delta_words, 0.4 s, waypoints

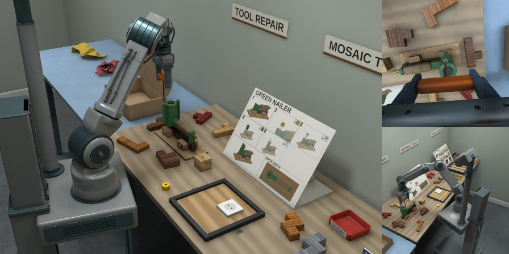R -113 713 1713, 0 100 -1, -43 0 90, 83. Base. Camera 980, 0 48 88, 100 0 0

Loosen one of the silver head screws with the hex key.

R away 1 cw 49 close 10
